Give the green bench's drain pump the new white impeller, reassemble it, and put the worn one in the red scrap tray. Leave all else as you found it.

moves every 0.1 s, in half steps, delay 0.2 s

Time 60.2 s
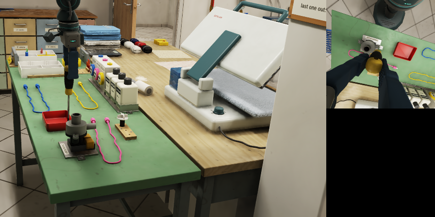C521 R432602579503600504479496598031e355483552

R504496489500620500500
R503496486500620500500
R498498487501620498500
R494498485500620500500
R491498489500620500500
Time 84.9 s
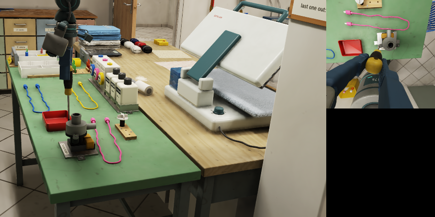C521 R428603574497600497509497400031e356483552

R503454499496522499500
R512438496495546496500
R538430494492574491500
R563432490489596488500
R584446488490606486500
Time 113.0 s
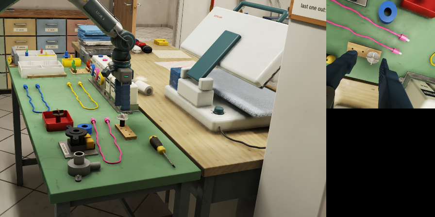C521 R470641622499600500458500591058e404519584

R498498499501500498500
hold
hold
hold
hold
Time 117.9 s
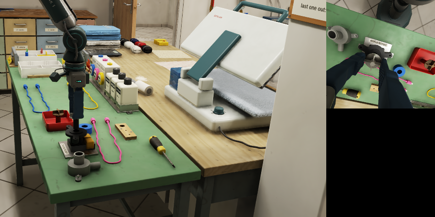C521 R437633570500600500458500591040e380492556

hold
R498500499
R498506499
R500512500
R499516502
R499526502
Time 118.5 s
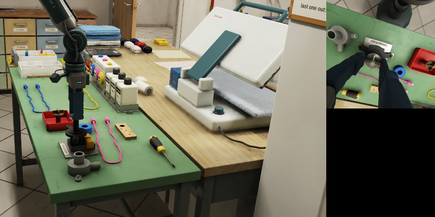C521 R437635570499600500458500591040e382493556

R498536499
R498536499
R498532499501500498500
R498522499
R498512499
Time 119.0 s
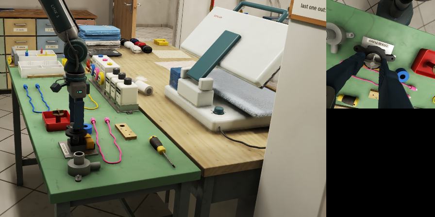C521 R437643570500600500458500591040e388497558

hold
R497502501
hold
hold
R498502499500500500515
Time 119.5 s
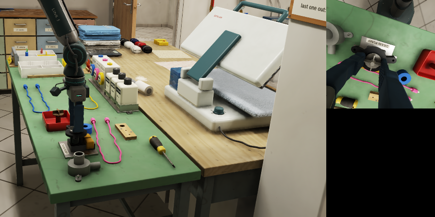C521 R437645570500600500458500591040e389498558

hold
hold
hold
hold
hold
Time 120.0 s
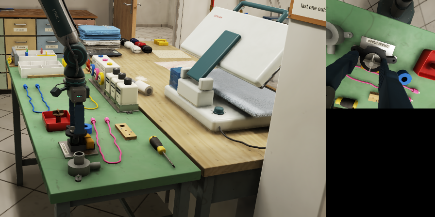C521 R437645570500600500458500591055e390498558

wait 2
R497494503
R496488505500500500517
R496466505
R496444505
R495442526
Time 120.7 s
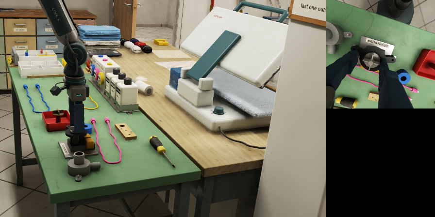C521 R437643571500600500458500591058e387497558

R495456553
R497480583
R497502602
R496522611
R496536606
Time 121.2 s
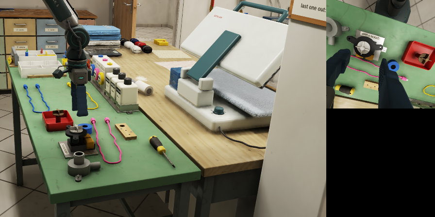C521 R436634587500600499458501591072e381494565

R494556591
R495570570
R499564542
R499546516
R499522504
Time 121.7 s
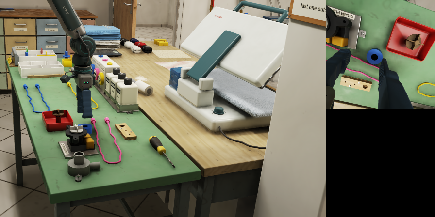C521 R435649609500600499458501591072e390505580

R498506499
hold
hold
hold
hold
R498512499
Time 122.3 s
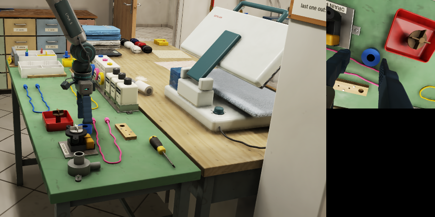C521 R435652609500600500458500591072e392507581

R500528500
R501540498
R501540498
R499528496
R499514496
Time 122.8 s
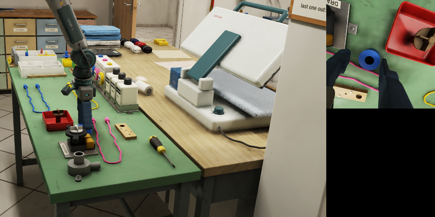C521 R436660609500600500458500591072e396512584

R499504496
hold
hold
R498498499500500500460
R498498499500500500460
R498498499500500500460
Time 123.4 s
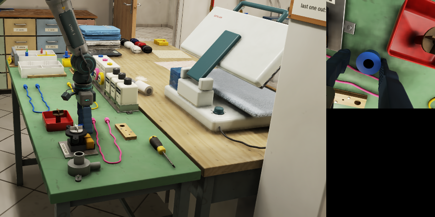C521 R436662609500600500458500591072e397513584

hold
R498496499500500500460
R498496499500500500490
R498498499500500500490
R498498499501500498490
hold
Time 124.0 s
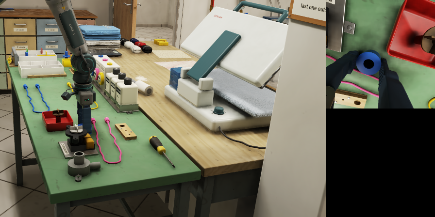C521 R436662609500600500458500591055e397513584

hold
hold
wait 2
R499484497
R499468497
R499448491
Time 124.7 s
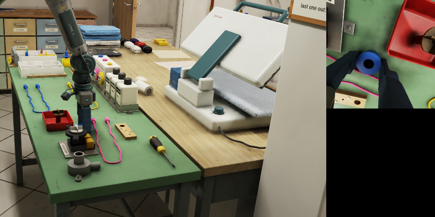C521 R436662609500600500458500591055e396512584

R498434480
R498424455
R497424429499500502500
R499436409
R499452398
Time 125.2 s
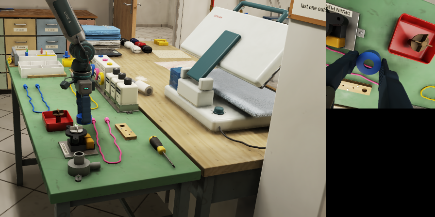C521 R436646603501600500458500591055e388501574

R499468392
R497480396
R497496421
R498506451
R499506477
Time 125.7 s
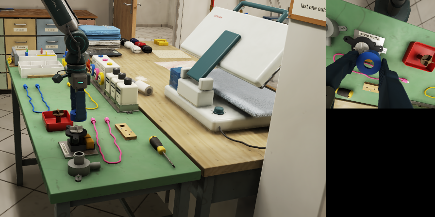C521 R436637576500600501458499591055e383494559

hold
hold
hold
hold
R497504501
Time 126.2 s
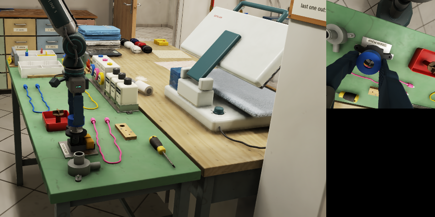C521 R436638572500600500458500591055e384494558

R497512501
R498522499
R498526499
R498522499
R497514501
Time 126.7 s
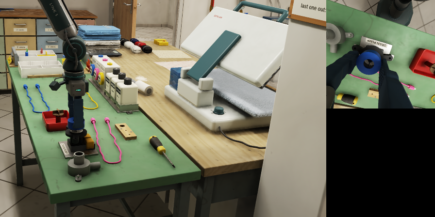C521 R436642572500600500458500591055e387496558

R497508501
R497504501
hold
R498498499
hold
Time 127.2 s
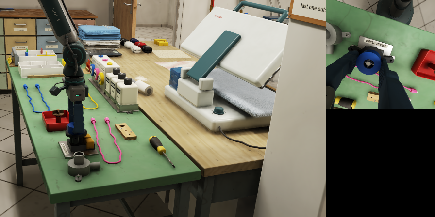C521 R436645572500600500458500591055e389498559

hold
R498498499500500500514
hold
hold
hold
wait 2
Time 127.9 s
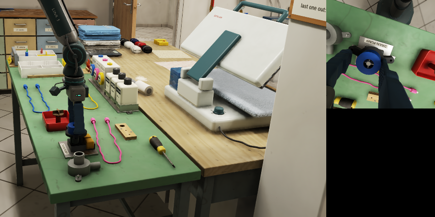C521 R436645572500600500458500591069e389498559

R497492503
R497484503500500500479
R496462499
R500444487
R508452456
R520476422
R529498396
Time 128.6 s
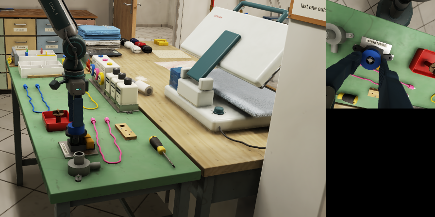C521 R436637570500600500458500591048e383493556

R534508383
R532518380
R528526387
R519532418
R510532453
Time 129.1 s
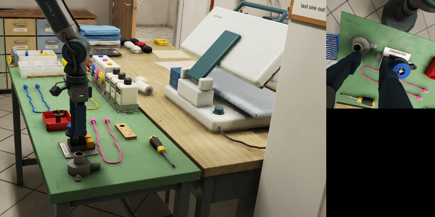C521 R445638542499600501458499591048e389497541

R504518482
R499504496
hold
hold
hold
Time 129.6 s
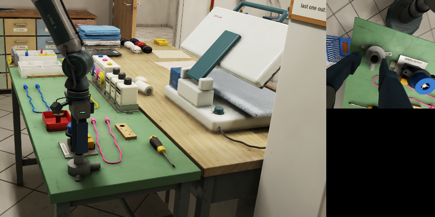C521 R447644533500600500458500591048e393500538

R497512501
R497528501
R498540499500498500500
R501540498
R499528497501500498500
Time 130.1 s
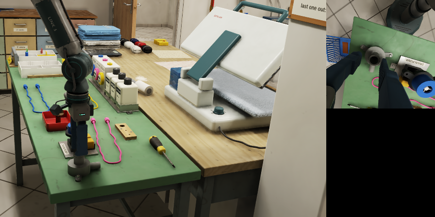C521 R447648533500600500458500591048e397503537

R499514497
hold
R498500499
R498498499500500500460
R498498499500500500460
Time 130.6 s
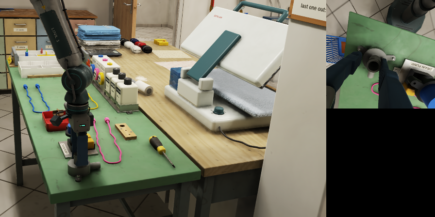C521 R448654532500600500458500591048e400506537

R497496501500500500460
R497496501500500500462
hold
hold
hold
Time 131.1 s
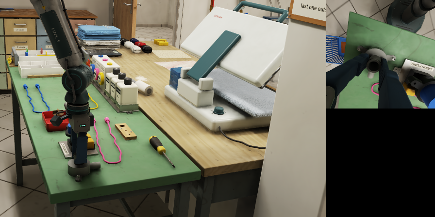C521 R448654532500600500458499591031e401506536

hold
R497484501
R497468501
R496444505
R492424512
R487406533
R481402561
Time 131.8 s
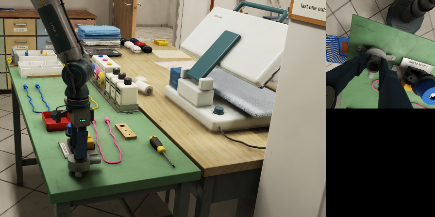C521 R448646532500600500458500591031e393500538

R474418590
R470442608
R467472616
R468494614
R475514587
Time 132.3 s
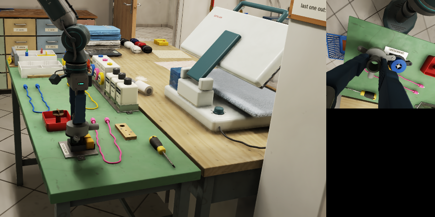C521 R442626553500600499458501591031e377490549

R484522554
R490518524
R496506507
hold
hold
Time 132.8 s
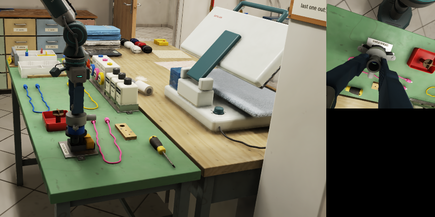C521 R437629569500600500458500591031e377491555

hold
R498508499
R498516499
R497518501
R497516501
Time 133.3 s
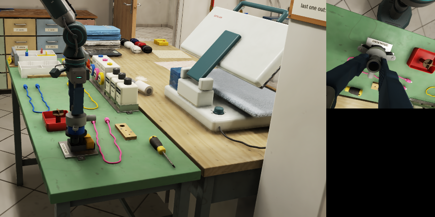C521 R437630569500600500458500591031e379492555

R498510499
R498504499
hold
hold
hold
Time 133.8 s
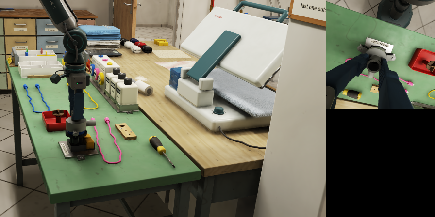C521 R437634569500600500458500591031e381493555

R497498501
R497500501
R498502499
hold
hold
R497498501
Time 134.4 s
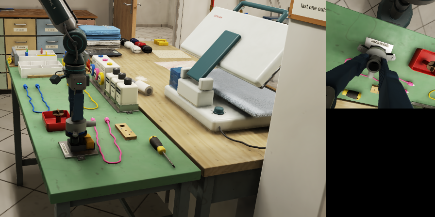C521 R437635569500600500458500591031e382493556

R497500501
hold
hold
R498500499
hold
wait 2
